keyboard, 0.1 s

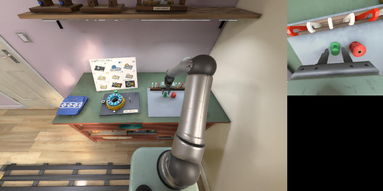R 207 673 594, 1 100 0, 100 -1 -8, 42. Base. Head 0 50. Camera 724, 0 77 64, 100 0 0

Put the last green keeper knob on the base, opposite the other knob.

> x20
